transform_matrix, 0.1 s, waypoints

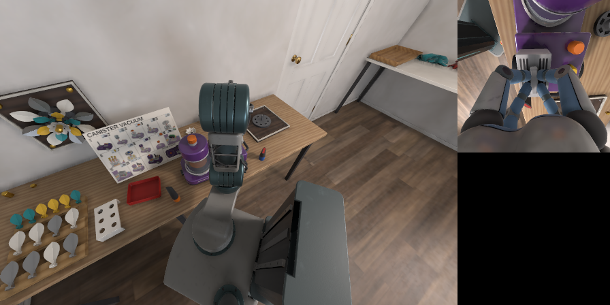R 142 -390 196, 0 0 -100, -1 -100 0, 20, tips 0 -19 156, 20 0 157, 0 21 156, -18 0 157. Base. Head -69 52. Camera -33 93 785, 22 -57 -79, -93 -36 0
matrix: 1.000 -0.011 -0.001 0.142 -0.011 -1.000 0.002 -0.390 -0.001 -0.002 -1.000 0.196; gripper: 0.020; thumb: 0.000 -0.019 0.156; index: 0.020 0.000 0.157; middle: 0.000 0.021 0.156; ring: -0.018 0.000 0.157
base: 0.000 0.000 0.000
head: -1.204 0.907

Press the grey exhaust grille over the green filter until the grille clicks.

matrix: 1.000 -0.002 -0.001 0.142 -0.002 -1.000 0.002 -0.389 -0.001 -0.002 -1.000 0.193; gripper: 0.004; thumb: 0.000 0.001 0.145; index: -0.013 0.000 0.134; middle: 0.002 -0.011 0.135; ring: 0.013 0.000 0.137
